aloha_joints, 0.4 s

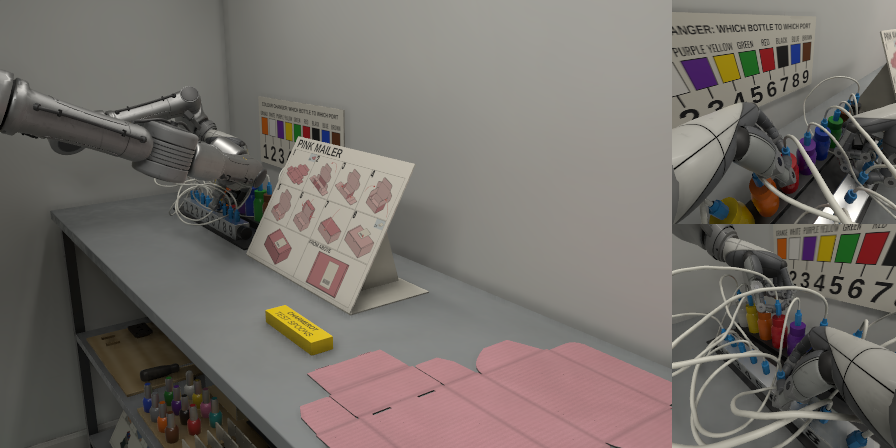R joints 67 15 -72 44 -79 31 -169, 721 160 911, -22 50 -84, 91 40 0, 0, tips 18 40 122, 19 62 123, 7 47 74, -11 44 65. L joints 53 31 -14 53 76 -70 -10, 811 251 968, -16 -49 -86, -91 41 -6, 0, tips 18 -39 122, 19 -61 123, 7 -49 68, -11 -46 61. Torso joints 789. Base. Camera 23 -1445 1361, 53 80 -28, 83 -56 -1
[0.931, 0.541, -0.242, 0.928, 1.322, -1.226, -0.179, 0.00, 0.018, -0.039, 0.122, 0.019, -0.061, 0.123, 0.007, -0.049, 0.068, -0.011, -0.046, 0.061, 1.173, 0.262, -1.257, 0.770, -1.372, 0.533, -2.955, 0.00, 0.018, 0.040, 0.122, 0.019, 0.062, 0.123, 0.007, 0.047, 0.074, -0.011, 0.044, 0.065, 0.789, 0.000, 0.000, 0.000]

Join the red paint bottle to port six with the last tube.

[0.940, 0.529, -0.244, 0.880, 1.326, -1.214, -0.212, 0.00, 0.022, -0.072, 0.104, 0.026, -0.034, 0.103, 0.007, -0.048, 0.068, -0.011, -0.046, 0.061, 1.159, 0.240, -1.246, 0.731, -1.358, 0.534, -2.997, 0.00, 0.022, 0.072, 0.104, 0.026, 0.032, 0.102, 0.007, 0.048, 0.069, -0.011, 0.046, 0.061, 0.788, 0.000, 0.000, 0.000]
